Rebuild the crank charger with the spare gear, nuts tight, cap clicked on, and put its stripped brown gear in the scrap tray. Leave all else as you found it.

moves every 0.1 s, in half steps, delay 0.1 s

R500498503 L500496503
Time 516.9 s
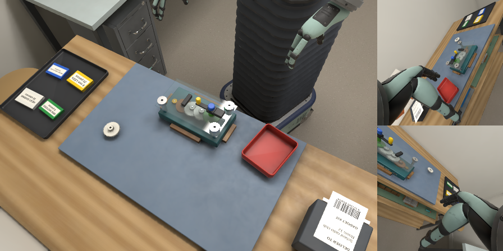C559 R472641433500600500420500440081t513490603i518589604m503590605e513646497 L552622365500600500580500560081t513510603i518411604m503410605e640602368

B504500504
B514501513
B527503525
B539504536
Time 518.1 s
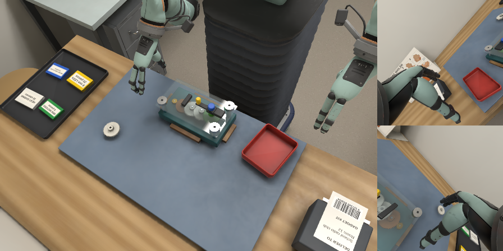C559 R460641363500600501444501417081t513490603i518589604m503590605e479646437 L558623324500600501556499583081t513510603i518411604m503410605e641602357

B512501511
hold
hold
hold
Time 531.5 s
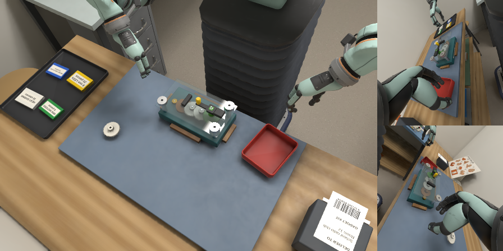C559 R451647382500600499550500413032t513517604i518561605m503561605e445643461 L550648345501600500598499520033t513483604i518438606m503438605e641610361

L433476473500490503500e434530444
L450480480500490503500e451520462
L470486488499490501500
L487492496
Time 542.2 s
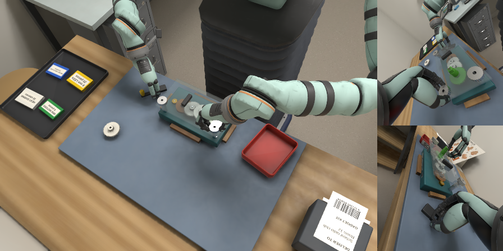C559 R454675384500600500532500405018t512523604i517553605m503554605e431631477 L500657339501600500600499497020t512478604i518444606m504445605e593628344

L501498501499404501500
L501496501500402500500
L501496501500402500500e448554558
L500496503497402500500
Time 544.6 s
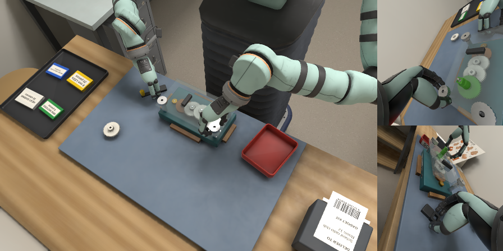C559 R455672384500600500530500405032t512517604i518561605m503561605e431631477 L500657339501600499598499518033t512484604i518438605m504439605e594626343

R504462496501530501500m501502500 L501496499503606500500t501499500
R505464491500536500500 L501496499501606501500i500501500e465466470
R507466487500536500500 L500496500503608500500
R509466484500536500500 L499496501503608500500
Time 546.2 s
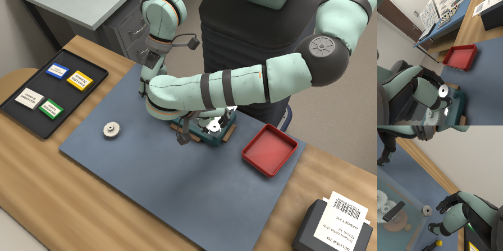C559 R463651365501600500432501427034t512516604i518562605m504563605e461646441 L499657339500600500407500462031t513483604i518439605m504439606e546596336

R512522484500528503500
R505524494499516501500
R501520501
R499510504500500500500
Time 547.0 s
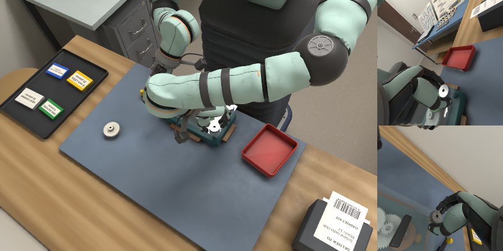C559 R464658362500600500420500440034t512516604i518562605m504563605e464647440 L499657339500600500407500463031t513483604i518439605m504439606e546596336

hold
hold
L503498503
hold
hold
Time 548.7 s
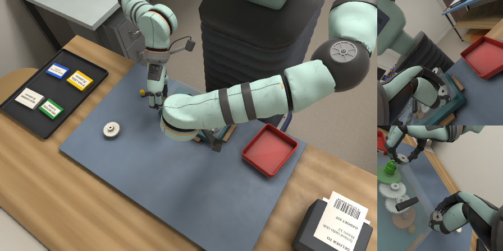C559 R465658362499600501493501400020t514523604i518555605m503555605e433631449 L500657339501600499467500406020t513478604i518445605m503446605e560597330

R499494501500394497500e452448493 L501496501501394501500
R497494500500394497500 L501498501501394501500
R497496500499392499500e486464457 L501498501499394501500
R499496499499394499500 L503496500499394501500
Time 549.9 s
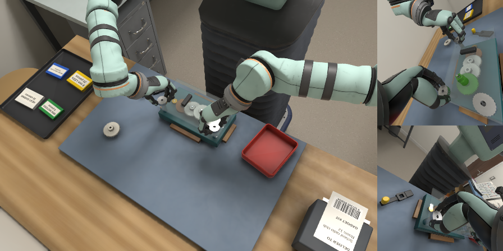C559 R464657362500600500563500578020t514523604i518555605m503555605e437606412 L500657339500600502581499559020t513477604i518444605m503445605e590607330

R503494500499392501500e536446444 L501496501496392499500
R503494500500396503500t498519493i499486495m501493497e527438454 L501498501496398499500
R504494501501432501500 L501496501496434499500e447544530
hold
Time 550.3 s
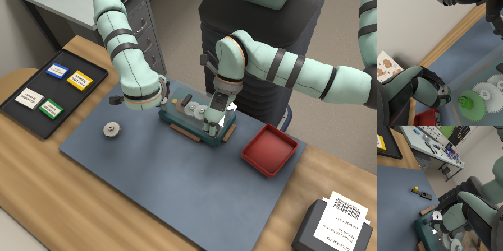C559 R464657362500600500499500600020t513523604i518555605m503555605e443597403 L500657339499600501524499597020t513478604i518445605m503446605e576618336

R504496501
R504496501500498500500
hold
hold
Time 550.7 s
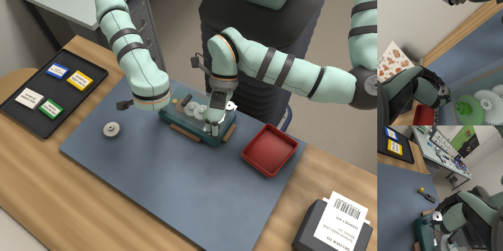C559 R464657362500600500497500600020t513523604i518555605m503555605e443597403 L499657339500600500523500597020t513478604i518445605m503446605e576618336

hold
Rt499511497i500492498m501496499e503494497 Lt500489497i500508498m501504499
R504494501499508501500t500501500i500499500m500499500 L503496503500506500500t500499500i500501500m500501500
R504494501499546501500t500499500i500501500m500501500 L503498503500544500500t500501500i500499500m500499500
R503496503500584500500t500499500i499502500m500501500 L503498503500586500500t500501500i500498500m500498500
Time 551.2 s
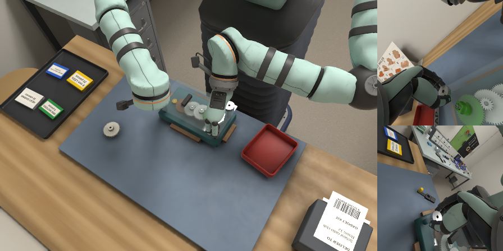C559 R464657362500600500504500600022t513521604i518556606m503556606e442596404 L500657339500600500530500595022t513479604i518444605m503445606e579616335

R501496501500602500500t500498500i499502500m500502500 L503498503500604500500t500502500i500498500m500498500
R501498501499606499500t500498500i500502500m500503500 L502496504501608501500t500502500i500498500m500497500
R500498503499606499500t500497500i500503500m500504500e444510557 L502496504503608500500t500503500i500497500m500497500
R497498503499606499500 L502496504503608500500
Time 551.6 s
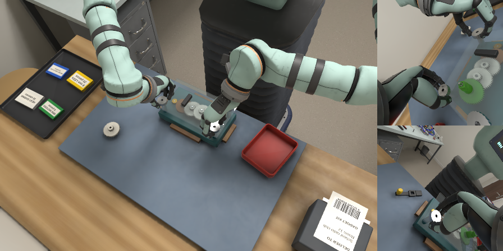C559 R465657361499600500580501561028t513519604i518559606m503559606e431598413 L500658339502600500593499538028t513481604i518439606m503441606e592604329

R497498503499606499500 L500496503501606501500i499498499m500499499
R499498504499602499500 L500494500501602501500i499500499
R499498504499604499500 L499494499501602501500i500501500
R499498504499606499500 L497494500504604501500
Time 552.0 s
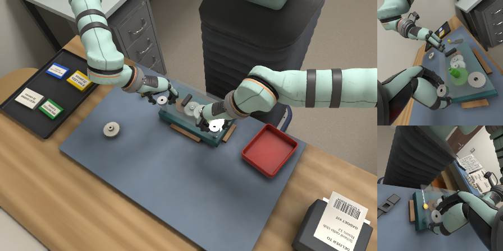C559 R464657361499600501599501484031t513517604i518561606m503561606e420599430 L500658339501600498592498460031t513482604i517438605m503440605e590594326

R500498503499606499500 L497494503504608501500m500499500
R502498504499606499500 L499494504503608500500
R503498506499602499500 L500496503503604500500m501499500
R504498504497600500500 L500496503501604499500
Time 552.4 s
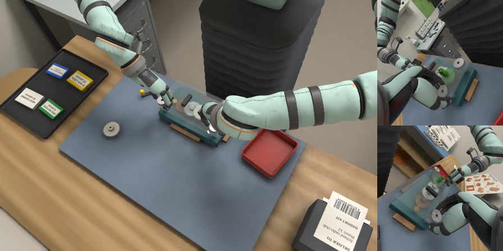C559 R464657362500600502557502418031t513517604i518561606m503561606e414596441 L500657339500600500535500406031t513483604i518439605m503439605e575597327

R504496504499602501500 L500496503500606500500
R501496501497606500500 L500496503499606499500
R501496499496608502500 L500496503499606499500
R503496500497608503500 L500496503499608499500
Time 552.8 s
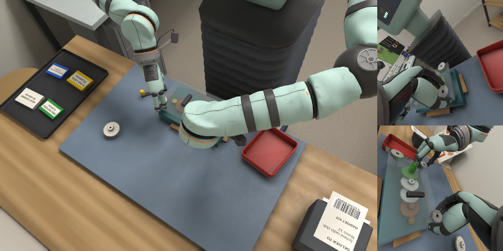C559 R464657362501600501480501402031t513517604i518561606m503561606e418607440 L500657339499600500456500410031t513483604i518439605m504439605e556596331

R503496500499608504500 L501496501499608499500t499500500
R503496500500604506500 L501496501499604499500
R504494501500568506500 L501496501499570499500
R506496500499526504500 L501496501499528499500
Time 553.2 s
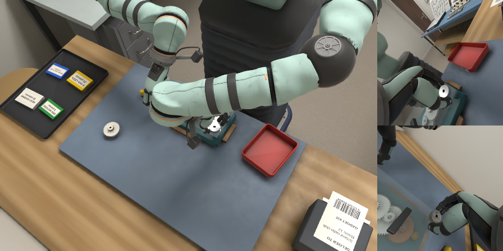C559 R464657362501600500424501435031t513517604i518561606m503561606e430618430 L500657339499600501410500457031t513483604i518439605m504439605e546594335

hold
hold
R500496503t500502501i500497500m500498500 Lt500499500i500502500m500501500
Rt500505501i500494500m500494500 L501498501t500496500i500505500m500504500
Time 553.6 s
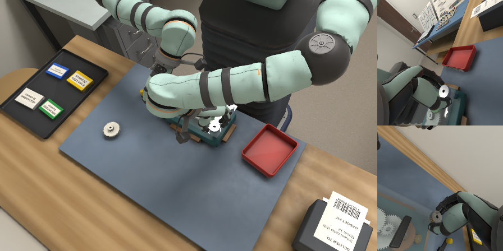C559 R464657362500600500420500440031t513517604i518561606m503561606e431619430 L500657339500600500407500462031t512482604i518440605m504439605e546594335

Rt500505500 Li500505500
Rt500507500i500494500m500494500 Lt500496500i500505500m500504500
Rt500502500i500499500m500494500 Lt500501500i500501499m500504500
R501498501500494500500t500504499i500496499m500498499 L501496501500494500500m500504500
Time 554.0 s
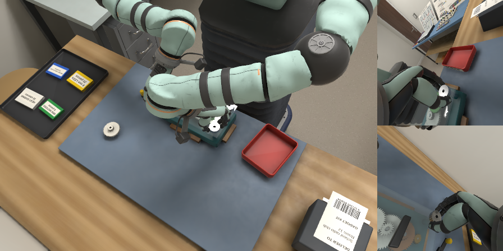C559 R464657362500600500420499439023t512520605i518557606m503555606e431619430 L500657339500600500408500462024t512480604i518443606m504444605e546594335

R501498501501456499500t501511497i500492498m500497498 L501496501500456500500m500504500
R503498503501414499500t502517495i500489496m501496497e443450543 L501498501500414500500t501496500i500503500m500500499
R503496503500396500500t501514496i500490497 L503498500500396500500t501490498i500507499m500502499
R501496501499392499500t501514496i499489497 L503496500500392500500t502484496i499511497m500503498
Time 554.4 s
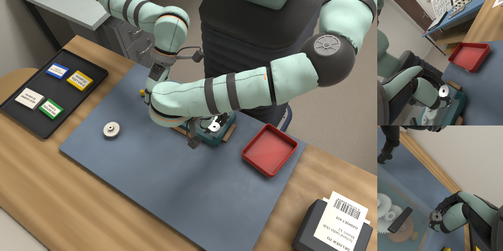C559 R464657362500600501453501412021t513522605i518556606m503555605e421610437 L500657339500600500432500426024t512480604i518443605m504445605e552595333

R503496503500392497500t501515495i499488496m500495498 L503496500499392501500t502484496i499511497m500505498
R503496503500392500500t501517495 L503496500500394503500i499511497m500505498e583508476
R503496503499394499500t501516495i499487496m500494498 L503496500500396503500
R500496503500398497500 L504496501501396501500
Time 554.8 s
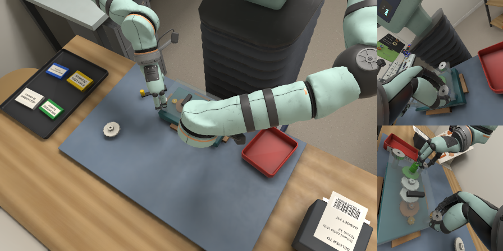C559 R464657362499600501543501410021t512522604i518556605m503555605e414597442 L499657339501600499517499401021t512478604i518444605m503445604e570597327

R499496501501398499500 L504496501501396501500m500505499
R500496500500396497500 L503498500500394503500
R501494501500394497500 L503498500499392501500
R501496501500392497500 L504498501499392501500
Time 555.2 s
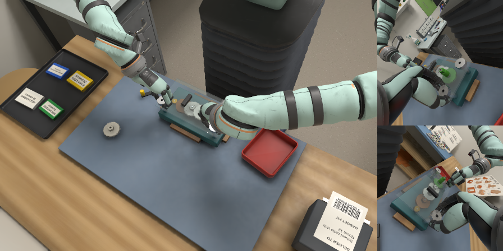C559 R464657362499600500594501467021t513523604i517557605m503555605e417596433 L500657339502600499583498444021t512478604i518444605m503445605e587595326

R501496501501396499500 L504498504500398503500
R501494501501402501500 L504498504500402503500e529532510
R501496501500400503500 L504498504501400501500
R502496504499396501500 L503498503499394501500
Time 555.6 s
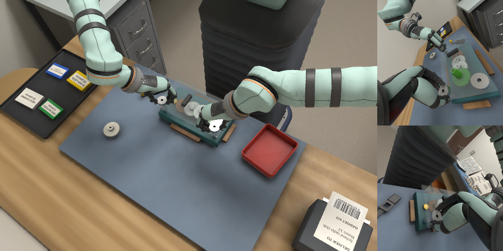C559 R464657361500600500590500544021t513523604i517557605m503555605e427597417 L500657339501600501598498518021t511477604i518444605m503445605e593599327

R502494504501394501500 L502498504496392502500
R500496503500394503500 L500496503497392503500
R500496503500394503500 L500496503499392501500t503487496i499513496
R500494503500394503500 L500496503499394499500
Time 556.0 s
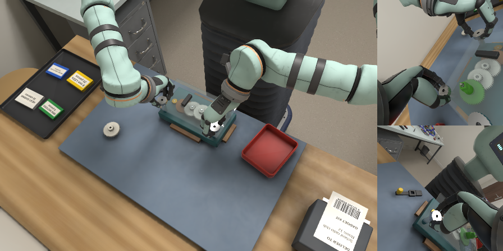C559 R465657362501600500529500596021t513522604i517556605m503554605e439595405 L500657339500600501553499585021t513478604i518444605m503446605e583612332

R500494500500426503500 L499496504496426499500
R501496501500470503500 L499496504496470499500
hold
Li499511496
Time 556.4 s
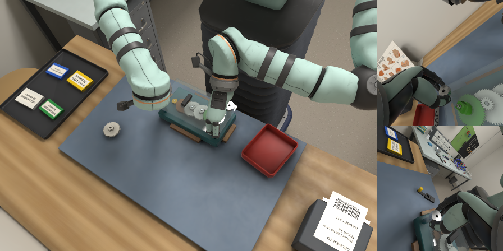C559 R465657362501600500496500600021t513522604i517556605m503554605e443594402 L500657339500600500523500597021t512478604i518444605m503446605e575617335

Rt500514496i500488496m500495498 Lt502491498i499508498m500502499
Rt500506499i500495499m500498500 Lt501496499i500503499m500501499
R499496501499502501500t500499500i500501500m500501500 Lt500501500i501500500m500499500
R499496501499534501500t500499500 L500498503500532500500i500499500
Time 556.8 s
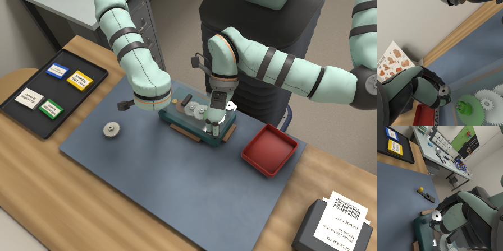C559 R465657361500600500497500600022t513522604i517557606m503555606e443594402 L500657339500600500523500597023t512479604i518443605m503445605e575617335

R500496503499578501500t500498500i500501500m500502500 L500498503500576500500t500502500i500499500m500499500
R500496503500600500500t500498500i500502500m500502500 L500496503500600500500t500502500i500498500m500498500e574444471
R500498503500606500500t500496500i500503500m500503500 L502496504500606500500t500504500i500497500m500496500
R500498503499608499500t500497500i500503500 L502496504501608501500t500503500
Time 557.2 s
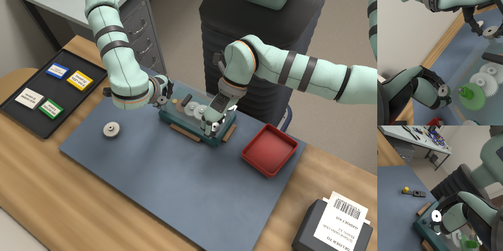C559 R465657361499600500561500579027t513519604i517560606m503558606e435595409 L500657339501600499579499561028t512481604i518440605m503442605e588607330

R499498504499608499500m500503500e440510564 L503496503503608500500t500501500
R499496504499604499500 L501494501503604500500
R497498503499600499500 L500496500503600503500m500501500
R497498503499600499500i500499500 L500496497501598501500
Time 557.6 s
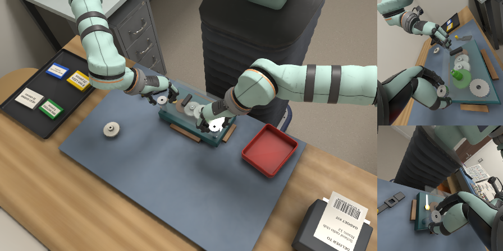C559 R464657361498600500600502503032t513517604i517562606m503561606e423597424 L500658339501600499597498477030t512482604i518439605m503440605e592594326

R500498503499604499500 L498494496501600501500m500499500
R502498504499606499500 L497494500503606500500
R502498504499608499500 L499494504503608500500
R502498504499604499500 L500494503503606500500
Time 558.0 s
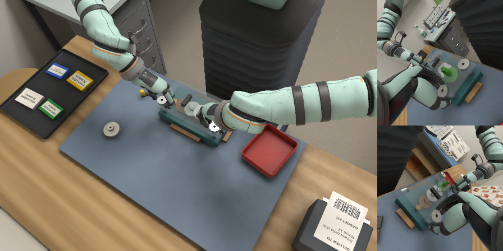C559 R464657361498600501577502437031t513517604i517561606m503561606e415593437 L500657339500600499559499419031t512482604i518439605m503439605e581595326

R506498505497598497500e493516531 L500496503503602500500
R506496505497598497500e505552527 L500496503501600499500m501500500
R503496503497604500500 L500496503499602499500
R501496499496608502500 L501496501499604499500
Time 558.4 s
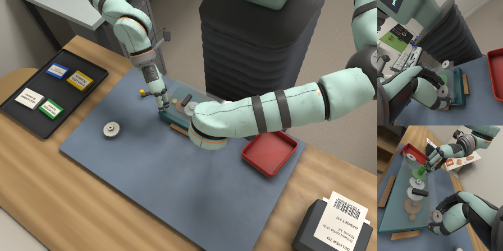C559 R464657362500600502501502400031t513517604i518561606m503561606e415601442 L500657339499600500476500403031t512482604i518439605m504439605e563596329

R503496500496608502500 L501496501499608499500
R503496500499608501500 L501496501499608499500
R503496500500608503500 L501496501497606497500
R504496501499590504500e558542444 L501496501497590497500
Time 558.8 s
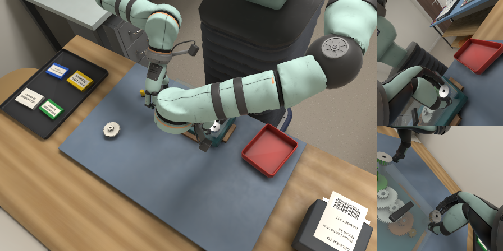C559 R464657362502600501435502424031t513517604i518561606m503561606e426614433 L500657339499600500418500443031t512482604i518439605m504439605e548594334

R506494500499546504500 L501496501499548499500
hold
L501496501499502499500
R501498501499502501500
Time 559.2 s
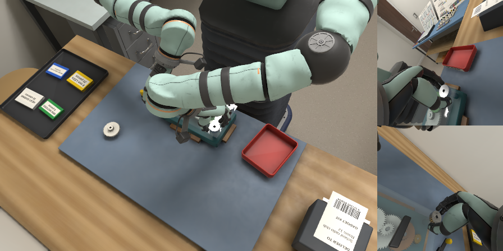C559 R464657361500600500421500439031t513517604i517561606m503561606e430616429 L500657339500600500408500462031t512482604i518439605m504439605e546593335

hold
R503496503500500500500
R503496503
Rt500504500i500494500m500495500 Lt500496500i500505500m500505500
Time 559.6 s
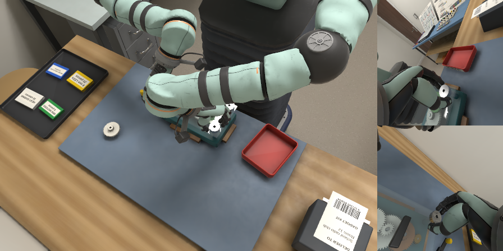C559 R464657361500600500420500439031t513517604i517561606m503561606e430616428 L500657339501600500408500462031t512482604i518439605m504439605e545593335

Rt500505500i500493500m500494500 L503498500
Ri500493499 Lt500496500i500506500m500505500
Rt500504500i500498499m500494499 Lt500501500i500506500m500505500
Rt500499500m500494499 Lt501500500i500502500m500501500
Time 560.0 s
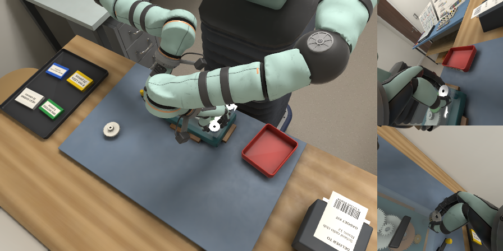C559 R464657361500600500420500439023t513520605i518557606m503555606e430616428 L500657339501600500408500462024t512481604i518444606m504444606e546593335

Rt500501500i500497500m500499500 Lt501493499i500505499m500502499
R501498501500484500500t500507498i500493498m501498499 L501498501501484501500t502486497i499508497m500503498
R501498501500442500500t501514497i500489497m501496498 L501498501501442501500t502483496i499510497m500505498
R503498503500408500500t501512497i500491497 L501496501499408501500i499510497
R502496504500394500500t500513497i499491498 L501496501500396500500t502484495i499511496m500506498
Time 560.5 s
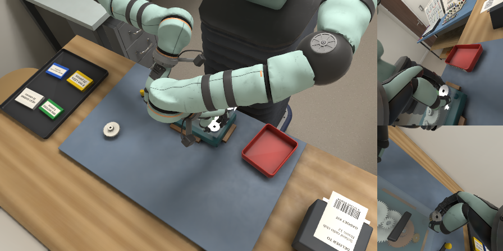C559 R464657361500600500449500414021t513521604i518555605m503554605e423611435 L500657339500600499429500429021t512478604i518444605m504445605e550594333

R502496504500392500500t500514496i499490497m500495498 L501496501500392500500
R502498504501392499500t500516496i499488497 L501498501500394500500i499512496
R502498504500392497500 L503496503500396503500
R500496503500398497500t501514496m501494498 L503496503500400503500e589504481
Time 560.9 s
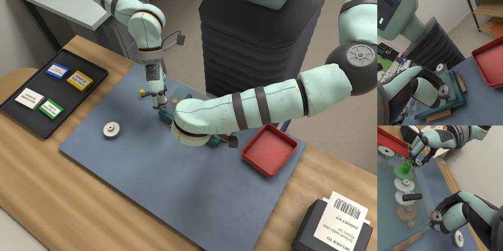C559 R465657362499600501530501404020t513523604i518556606m503555605e415599442 L500657339501600499503499400021t512478604i518445605m503445605e566597328

R499496501500402497500i499488496 L503496500501400501500
R497496500499404499500 L503496500501400501500
R499496501499400499500 L501498501499400501500
R500496500501398499500 L503498500499400501500
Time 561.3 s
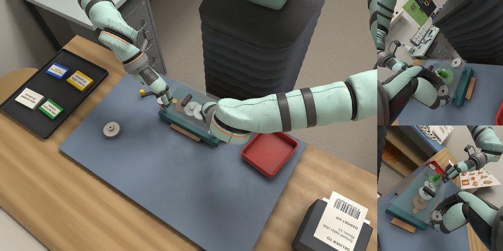C559 R464657362499600500587501451020t514523604i518556606m503555605e416594436 L500657339501600499572499431021t512478604i518444605m503445605e584595326

R500496500501398499500 L503498500499398501500
R501496501501400499500 L503498503499402501500
R501496501500404500500 L504498504500408503500e526530510
R501496501501402501500 L503498503500406500500
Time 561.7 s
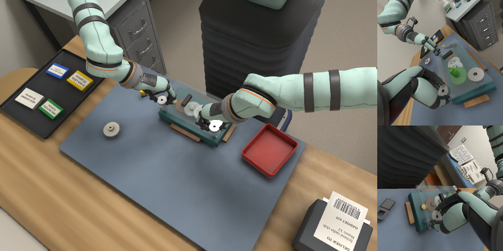C559 R464657362500600499597500524020t514523604i518556605m503555605e424597422 L500657339501600500600499498021t512478604i518444605m503445605e593594326

R501496501501396501500 L501498501499398501500
R501496501501394501500 L501496501497392503500
R501496501500394503500 L501496501497392500500
R501496501500392503500 L501498501496392499500
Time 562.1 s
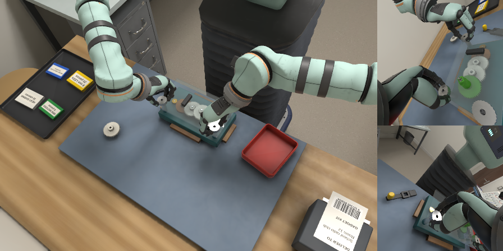C559 R464657362501600500551500586020t514522604i518556605m504554605e437595407 L500657339500600502571499571021t513478604i518444605m503445605e587607330

R500496503500392503500 L501496501496392499500
R501496501501420501500 L500496503496422499500
R501496501501464501500 L500496503496468499500
hold
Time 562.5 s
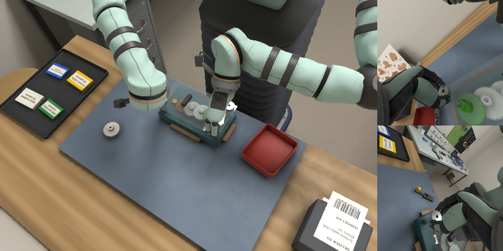C559 R464657362500600500496500600020t514522604i518555605m504554605e443594402 L500657339499600500523500597021t513478604i518444605m503446605e575616335

hold
Lt500485496
Rt499515496
R501494501
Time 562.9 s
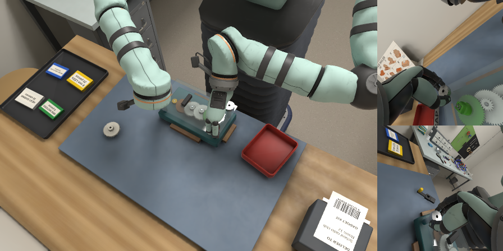C559 R464657362500600500496500600020t514522604i518555605m504554605e443594402 L500657339500600500523500597021t512478604i518444605m503446605e575616335

hold
hold
Rt500514496i499489497 Li499511497
Rt500507499i500495499m500497499 Lt500493499i500505499m500502500
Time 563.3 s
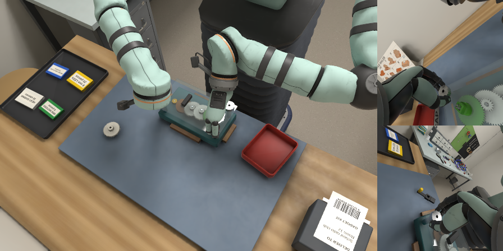C559 R464657362500600500496500600021t513522604i518556605m503554605e443594402 L500657339500600500523500597021t512478604i518445605m503446605e575616335

R501494501500508500500t500499500i500501500m500501500 L503496503500506500500t500501500i500499500m500499500
R501494501500546500500 L503496503500544500500
R500496503499586501500t500498500i500501500m500502500 L503498503501586499500t500502500i500499500m500498500
R500496503499602499500t500498500i500501500m500502500 L500498503500604500500t500502500i500499500m500498500e574444471
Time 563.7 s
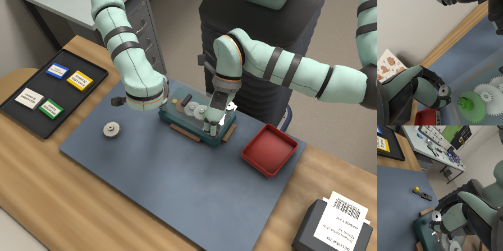C559 R464656361499600500530500595025t513520604i518558606m503557606e440594405 L500657339501600500553499585025t512480604i518442606m503444605e582611332

R500498503499606499500t500497500i500503500m500503500 L500496503501608501500t500503500i500498500m500497500
R500498503500606500500i500504500e445508556 L502496504503608500500t500502500
R499498504499606499500m500504500 L502496504501608501500
R499498504499604499500i500501500 L500496503501604501500
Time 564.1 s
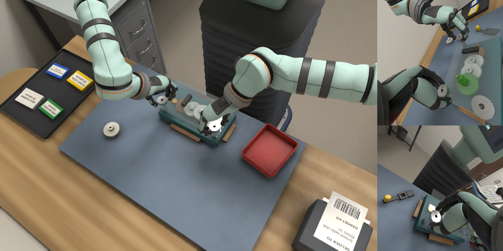C559 R464657361499600500594501534031t513517604i518562606m503560606e427596417 L500657339502600499600498508030t512482604i518440606m503440605e593598327

R499498504500600497500 L500494500501598501500
R500498503500598497500m500500499e456498571 L500494497501596501500
R500498503499600499500 L499494499503600500500
R500498503497602500500 L499494501504602501500m500499500
